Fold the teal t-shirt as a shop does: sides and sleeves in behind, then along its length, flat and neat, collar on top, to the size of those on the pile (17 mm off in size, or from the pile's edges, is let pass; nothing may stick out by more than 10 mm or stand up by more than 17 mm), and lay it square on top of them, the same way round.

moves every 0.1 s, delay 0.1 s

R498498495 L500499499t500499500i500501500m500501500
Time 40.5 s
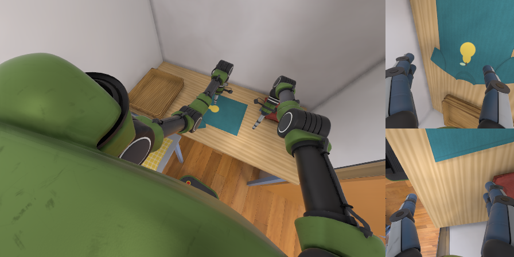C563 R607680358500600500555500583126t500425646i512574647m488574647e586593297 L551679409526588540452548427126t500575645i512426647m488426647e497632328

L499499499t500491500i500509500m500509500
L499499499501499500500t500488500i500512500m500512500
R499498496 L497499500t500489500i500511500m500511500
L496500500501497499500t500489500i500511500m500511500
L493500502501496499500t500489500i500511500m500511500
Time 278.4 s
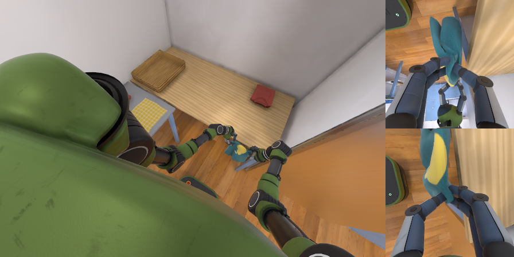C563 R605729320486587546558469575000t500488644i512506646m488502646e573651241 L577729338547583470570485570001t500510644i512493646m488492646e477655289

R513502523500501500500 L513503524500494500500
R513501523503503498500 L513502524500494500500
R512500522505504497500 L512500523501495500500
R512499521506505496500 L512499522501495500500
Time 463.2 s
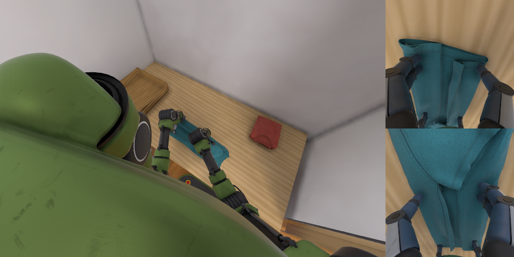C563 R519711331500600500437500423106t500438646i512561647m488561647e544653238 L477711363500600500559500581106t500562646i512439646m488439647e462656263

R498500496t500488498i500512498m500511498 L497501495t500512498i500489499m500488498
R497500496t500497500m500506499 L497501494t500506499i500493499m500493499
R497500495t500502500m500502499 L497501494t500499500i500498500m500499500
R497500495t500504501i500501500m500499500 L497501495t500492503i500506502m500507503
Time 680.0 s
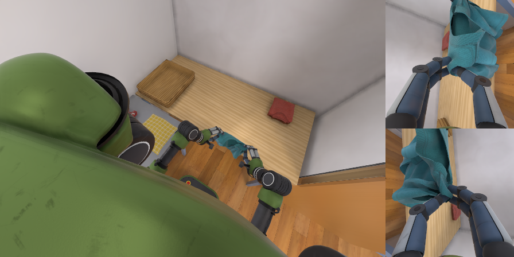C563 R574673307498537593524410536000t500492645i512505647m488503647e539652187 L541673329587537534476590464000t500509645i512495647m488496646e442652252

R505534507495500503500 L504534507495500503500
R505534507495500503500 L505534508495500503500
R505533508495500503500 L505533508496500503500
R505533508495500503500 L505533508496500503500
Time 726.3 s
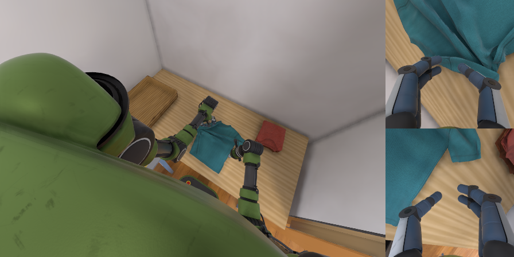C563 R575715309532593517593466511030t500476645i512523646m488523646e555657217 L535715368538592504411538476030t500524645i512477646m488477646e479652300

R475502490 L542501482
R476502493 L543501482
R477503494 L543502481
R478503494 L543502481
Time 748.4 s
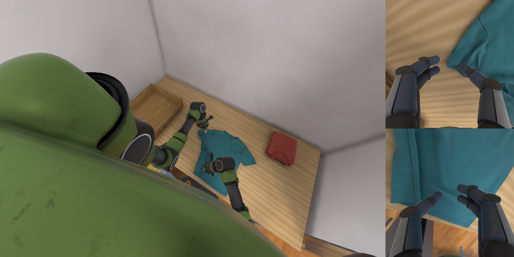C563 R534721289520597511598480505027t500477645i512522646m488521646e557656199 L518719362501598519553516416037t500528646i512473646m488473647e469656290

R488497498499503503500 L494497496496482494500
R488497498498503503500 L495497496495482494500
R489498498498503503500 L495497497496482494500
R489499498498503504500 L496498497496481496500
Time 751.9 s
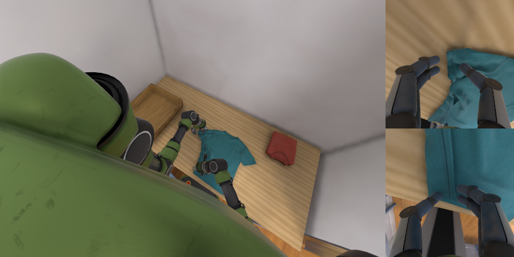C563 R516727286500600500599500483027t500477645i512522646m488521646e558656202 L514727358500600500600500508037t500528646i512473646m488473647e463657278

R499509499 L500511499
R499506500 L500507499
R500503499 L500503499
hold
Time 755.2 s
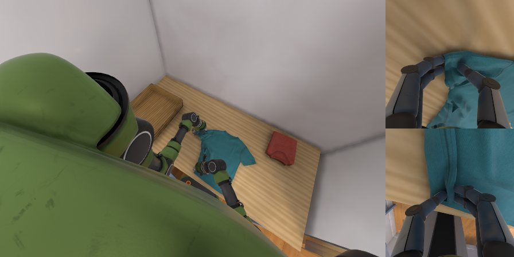C563 R515731287500600500598500483011t500487646i512515646m488514646e558656203 L515732358501600500600499508023t500522645i512482647m488483647e464657280

R498500500t500505500i500495500m500496500 L500502499t500496501i500505500m500506500
Rt500505500i500495500m500495500 L500503499t500495500i500505500m500506500
Rt500506500i500495500m500495500 L500503499t500495500i500505500m500506500
Rt500506500i500494500m500495500 L500503498t500495500i500505500m500506500
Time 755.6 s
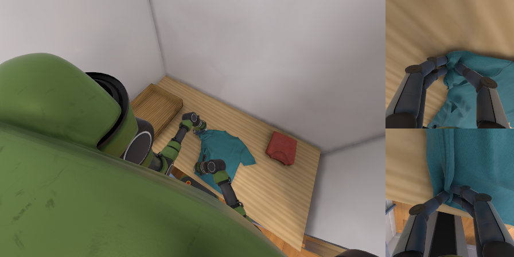C563 R515731287500600500598500483001t500492646i512510647m488511647e558656204 L515731359501600500600499508013t500518646i512487647m488489647e464657280

Rt500506499i500493499m500494499 Lt500495500i500505500m500506500
Rt500502499i500492499m500493499 Lt500495500i500505500m500506499
Ri500491498m500492499 Lt500496500i500505500m500506499
Ri500496498m500492499 Lt500501500i500506499
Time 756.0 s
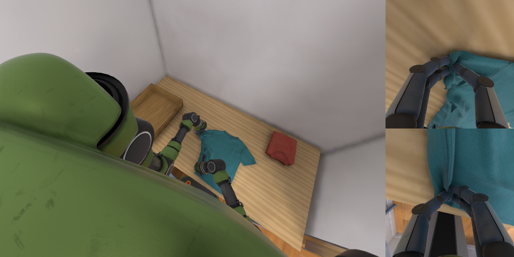C563 R515730287500600500598500483000t500493647i512508649m488509648e558656204 L516732359501600500600499508001t500513645i512493647m488496647e464657280

Rt500509496i500492496m500494497 Li500506499
Rt500519491i500486493m500488493 Lt500495499i500505498m500505498
Rt500526486i500480490m500482490 Lt500486494i500510494m500511494
Rt500527484i500478488m500480489 Lt500478489i500516491m500517490
Lt500477488i500516491m500518490
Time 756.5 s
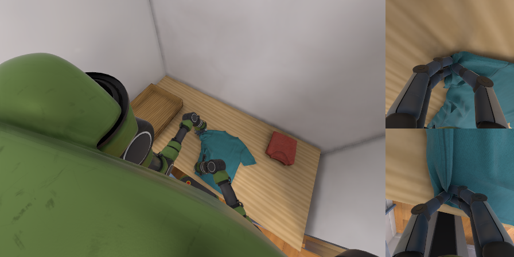C563 R515731287500600500598500483000t500493647i512506648m488506647e558656204 L516732359500600500600499508000t500512645i512497646m488498647e464657280

L499502499
Ri500478489 Lt500479489
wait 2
L499501499
R499500499 L499500499500501501500
L499497499
R499499498 L500494499500502500500
R500498498500501500500 L501490499500503500500
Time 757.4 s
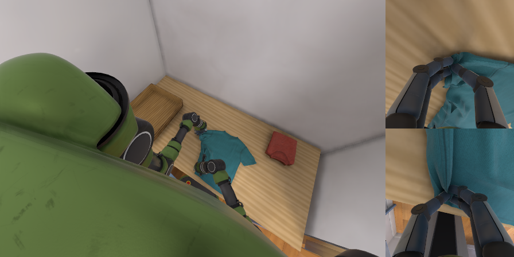C563 R515730287500600500598500483000t500493646i512506648m488506647e558656203 L516732358500600500600500507000t500511644i512498646m488499646e464657280

R499497497 L502486500500505500500
R499496497500502500500 L503482499500506500500
R499495496500503500500 L504479499500507500500
R499495496500504500500 L506477497500508500500
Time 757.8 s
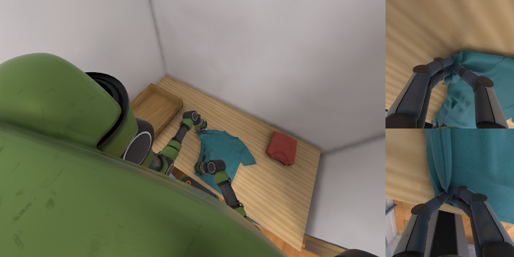C563 R514730286500600500598500481000t500493646i512506648m488506647e558656203 L516727358500600500600500502000t500511644i512498646m488499646e464657280

R499495496500504500500 L509477497500509500500
R499495496500504500500 L511477495500509500500
R499495495500503500500 L512478494500509500500
R499495495500503500500 L514479493501509500500
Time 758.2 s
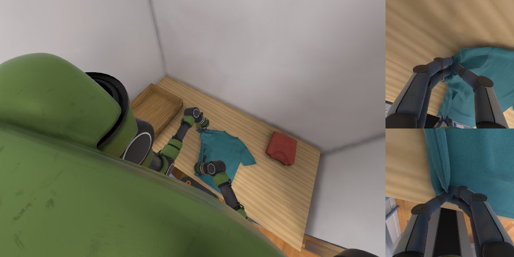C563 R514728285500600500597500477000t500493646i512506648m488506647e559656201 L519720358500600500600500492000t500511644i512498646m488499646e465657281

R499495495500503500500 L516481492501509500500
R499495496500504500500 L517482491501509499500
R499496496500504500500 L518483490500509499500
R499497496500504500500 L520484489501509499500
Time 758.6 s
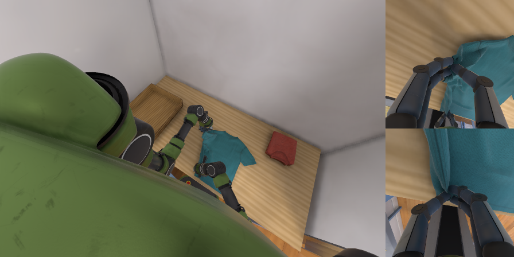C563 R514726284500600500596500473000t500493646i512506648m488506647e560656199 L524713355500600502598500481000t500511644i512498645m488499646e466657282

R499497495500504499500 L521486488501509500500
R499498495500504499500 L522488487501509500500
R499498495500504500500 L523489487501509499500
R499498496500503500500 L524490486501509499500
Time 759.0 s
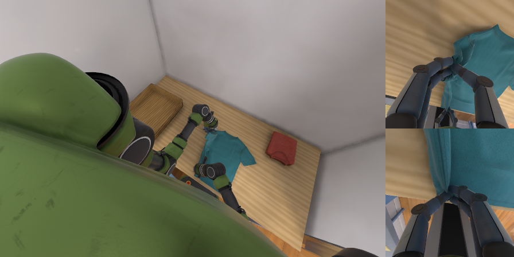C563 R513725282500600499595499468000t500493646i512506648m488506647e561655197 L532707351501600503595500469000t500511644i512498645m488499646e467657283

R499498496500503500500 L524492486501509499500
R499499496500504500500 L524494485501509500500
R499500495501504500500 L524496484501509500500
R499501495501504500500 L524498484501510499500
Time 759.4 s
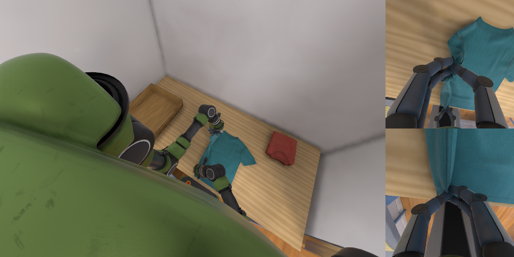C563 R513725281500600499593499464000t500494646i512506648m488506647e562655196 L540705347502600504592500460000t500511644i512498645m488499646e469656284

R499501495500504500500 L523499484501510499500
R500501497500504500500 L522501484501509499500
R500501498500504500500 L522503483501509500500
R500502498500503500500 L522505484501509500500
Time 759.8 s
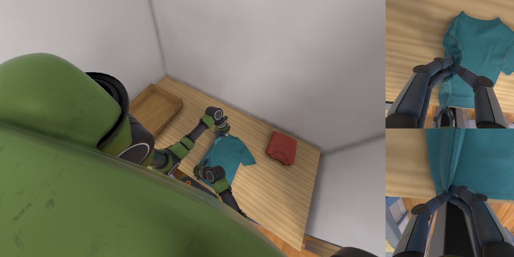C563 R513725280500600500591500459000t500494646i512506648m488505647e563655195 L549705341503600505586501449000t500511644i512498645m488499646e472656286

R500503498500503500500 L522506485502509500500
R501503499500504500500 L521507485502509499500
R501503499500504500500 L520509485501509499500
R501503498500504500500 L519511486501509499500
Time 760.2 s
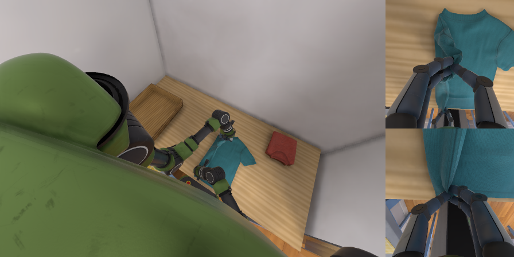C563 R513726280500600499590500456000t500494646i512506648m488505647e563654194 L556707336503600507580502441000t500510644i512498645m488499646e475656286

R500504498500504500500 L517512488501509500500
R500504498 L516514488501509500500
R501504499500503500500 L515515489501509500500
R501504499500504500500 L514516490501509500500
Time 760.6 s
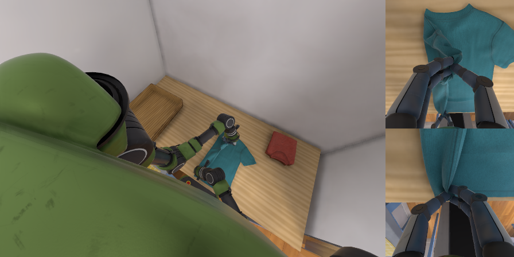C563 R514728279500600499588500452000t500494646i512506648m488505647e563654194 L562711332504600508573503432000t500510644i512498645m488499646e478655288

R501505499501504500500 L512517491501509500500
R500504498501503500500 L510519492501509500500
L508519493501509500500
L506520495501509500500
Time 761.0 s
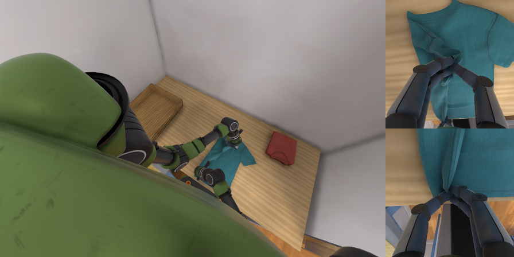C563 R514729279500600500586500448000t500494646i512506648m488505647e564654193 L567718329504600509566504425000t500510644i512498645m488499646e482654289

L504519495501508500500
L503517497500507500500
L501515498500506500500
L500512499500504500500
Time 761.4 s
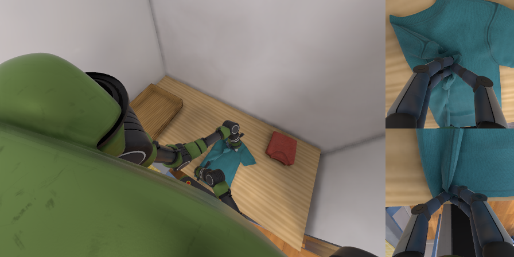C563 R514729279500600500585500448000t500494646i512506648m488505647e564654193 L569725327505599509557505418000t500510644i512498645m488499646e485653291

L500509499500503500500
L500506499500502500500
hold
hold
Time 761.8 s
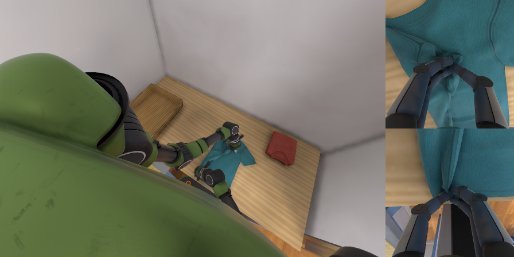C563 R514729279500600500585500448000t500494646i512506648m488505647e564654193 L569728327505599509554505416000t500510644i512498645m488499646e486653291

hold
L499499500
R499499500 L498497501
R499498501 L496493503
R498497501 L493488505
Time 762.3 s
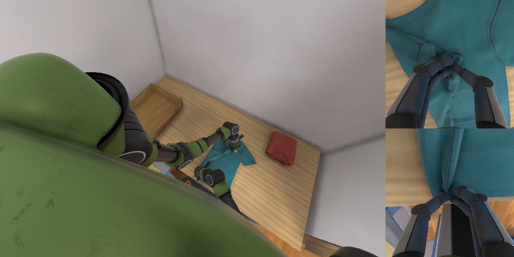C563 R514729279500600500585500448000t500494646i512506648m488505647e564654193 L569728327505600509554505416000t500510644i512498645m488499646e486652291

R497496501 L491483507
R496495501 L489479508
R496494502 L488479510
R496494502 L486480511500499500500
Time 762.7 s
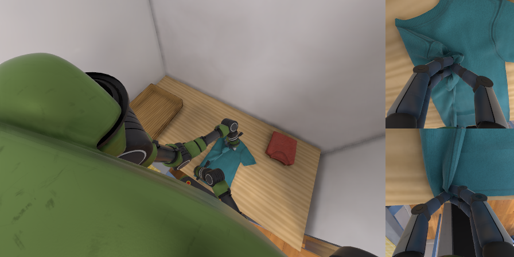C563 R513728280500600500585500448000t500494646i512506648m488505647e564654194 L566722330505599509554505416000t500510644i512498645m488499646e484653291

R496495502 L484482513500497500500
R495496502 L482484514500494500500
R495496503 L481486514500493500500
R495496503 L480487514500492500500
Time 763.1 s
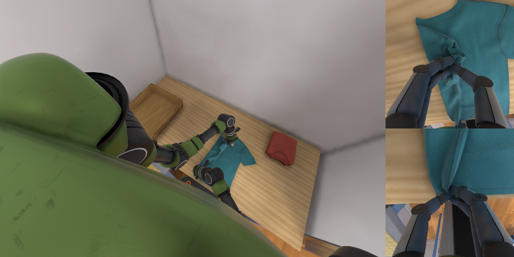C563 R512726281500600500585500448000t500494646i512506648m488505647e563654195 L561716335505599509557504418000t500510644i512498645m488499646e481654291

R495496502 L480488515500492500500
R495497502 L480489516500492499500
R495498502 L479492515500492499500
R496498502 L479494515500492499500
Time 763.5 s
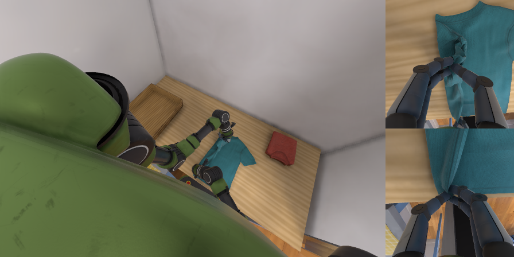C563 R511725282500600500585500448000t500494646i512506648m488505647e563655196 L554713340505599509565503424000t500510644i512498645m488499646e477655290

R496499502 L479497515500492500500
R496499501 L481500514500492500500
R497500501 L486503509
L494504504
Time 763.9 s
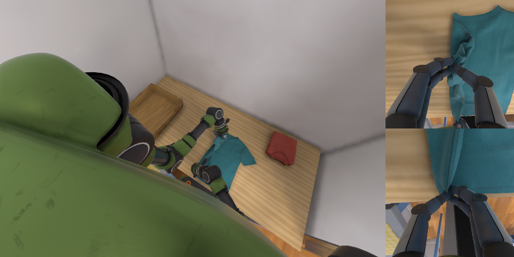C563 R509725282500600500585500448000t500494646i512506648m488505647e563655197 L547712346505599509572503431000t500510644i512498645m488499646e474655289

R500501499 L504504497501501500500
R502502497 L513504492501504500500
R503502496 L519505488501507501500
R504503496 L521507486501508501500
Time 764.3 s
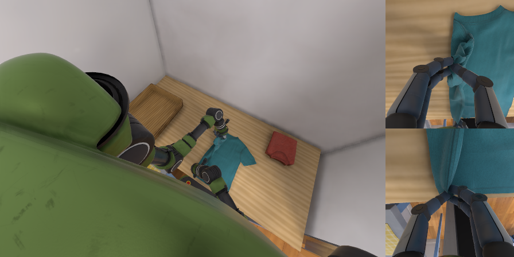C563 R510725282500600500585500448000t500494646i512506648m488505647e563655197 L549714345505599510571503429000t500510644i512498645m488499646e474655289

R503503496 L520511486500510501500
R503504496 L519513487500511501500
R503504497 L518515488500512501500
R503505497 L517517488500511501500
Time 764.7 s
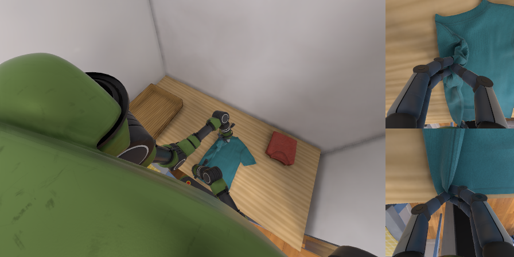C563 R511727281500600500585500448000t500494646i512506648m488505647e563655196 L556718340504599509562505421000t500510644i512498645m488499646e478654291

R503505497 L515518489500508500500
R502505497 L513520490500505500500
R502504498 L510519492
R501503498 L508517494
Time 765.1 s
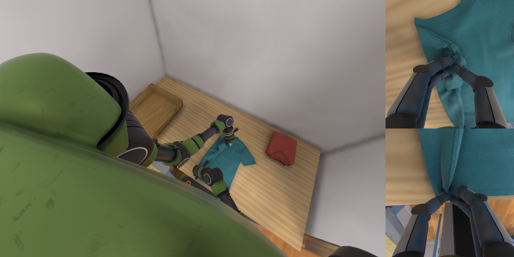C563 R512728280500600500585500448000t500494646i512506648m488505647e563655195 L561724337504599509554505416000t500510644i512498645m488499646e483653293

R501502499 L505512496
R500501499 L503507498
hold
hold
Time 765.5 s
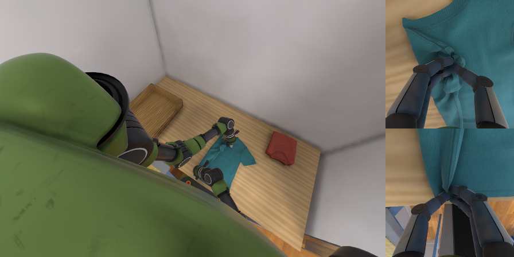C563 R512729280500600500585500448000t500494646i512506648m488505647e563655195 L563729336504599509554505416000t500510644i512498645m488499646e485652294

L499500499
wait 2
L499499500
L498497500
L495493502500498499500
L492489504500496499500
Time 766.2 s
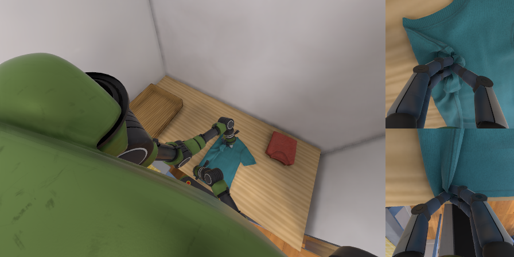C563 R512729280500600500585500448000t500494646i512506648m488505647e563655195 L563728336505599509554505416000t500510644i512498645m488499646e485653293

L489484506500493499500
L486480508500492499500
L484478509499491499500
L482477511499490499500
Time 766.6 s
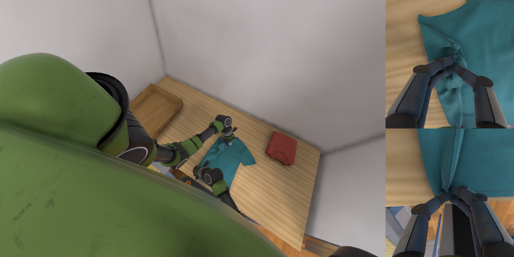C563 R512729280500600500585500448000t500494646i512506648m488505647e563655195 L559723338505599509560504420000t500510644i512498645m488499646e481654292

L480480512499489499500
L478482513500488499500
L476486514500488499500
L475487514500488499500
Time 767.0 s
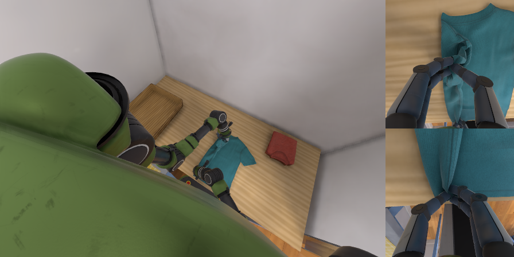C563 R512729280500600500585500448000t500494646i512506648m488505647e563655195 L552716343506599509571502429000t500510644i512498645m488499646e476655290

L474489515499487499500
L474491515499487499500
L474493515499487499500
L474497515499487500500
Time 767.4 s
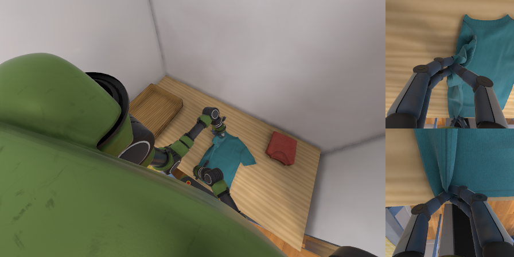C563 R512729280500600500585500448000t500494646i512506648m488505647e563655195 L544712348506599508581500441000t500510644i512498645m488499646e472656287

L474501515499487500500
L474505515499487500500
L474508514498488500500
L474510513498488501500
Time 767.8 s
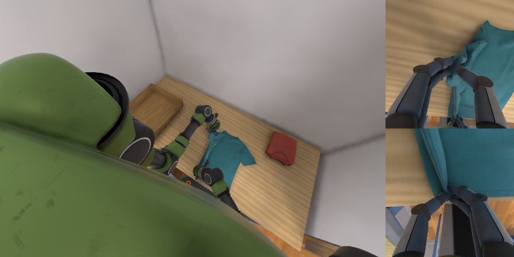C563 R512729280500600500585500448000t500494646i512506648m488505647e563655195 L535713354505600508589499454000t500510644i512498645m488499646e469656286

L475511513498487501500
L475512513498487501500
L476515513498488501500
L477517512497489501500
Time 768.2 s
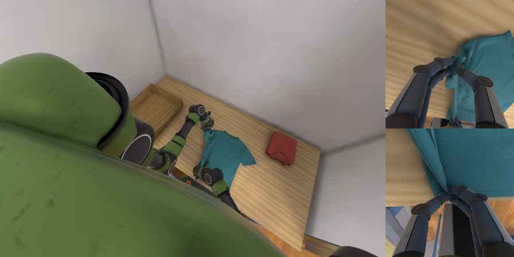C563 R512729280500600500585500448000t500494646i512506648m488505647e564655195 L526717359503600505595498468000t500510644i512498645m488499646e467656285

L479519510497490501500
L481519509497491502500
L484517507498493502500
L488514506498495501500
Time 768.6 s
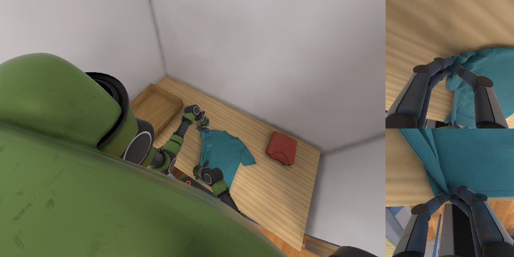C563 R512729280500600500585500448000t500494646i512506648m488505647e564655195 L519724362501600501598499480000t500510644i512498645m488499646e467656286

L492509504499497501500
L496505502500498501500
L498502500
hold
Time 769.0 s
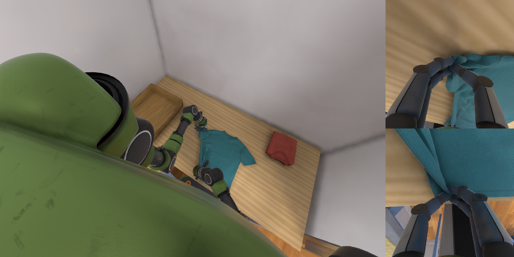C563 R512729280500600500585500448000t500494646i512506648m488505647e564655195 L516727364500600500599500484000t500510644i512498645m488499646e467656288

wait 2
L500499499
L501498499
L502496498
L504494497500501500500
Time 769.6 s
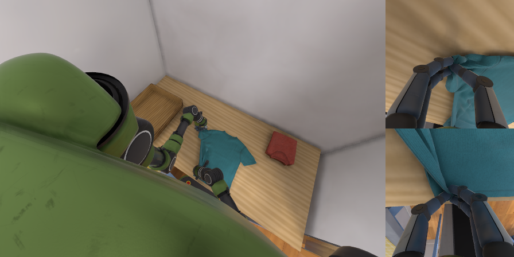C563 R512729280500600500585500448000t500494646i512506648m488505647e564655195 L516727364500600500599500484000t500510644i512498645m488499646e467656288

L507492495500502500500
L509489493500503500500
L512488491500503499500
L514488489500504499500
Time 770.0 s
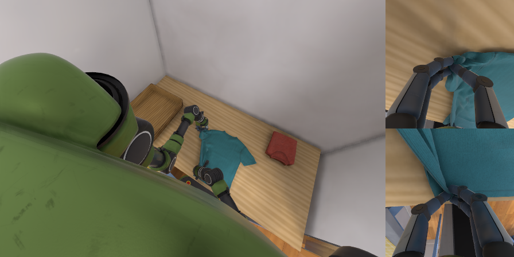C563 R512729280500600500585500448000t500494646i512506648m488505647e564655195 L518725363500600500598500482000t500510644i512498645m488499646e467656287

L516491488500507499500
L518493487501509500500
L519496487501510499500
L520497486502510499500
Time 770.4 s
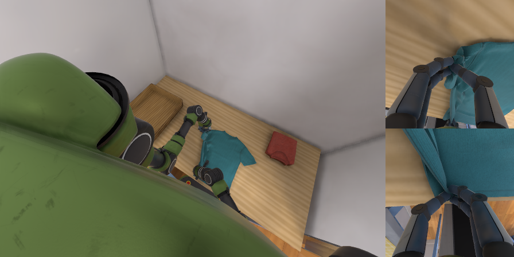C563 R512729280500600500585500448000t500494646i512506648m488505647e564655195 L524722359501600501597500475000t500510644i512498645m488499646e468656286

L520497486501510499500
L519497486501511499500
L519498486501510499500
L519499486502510499500
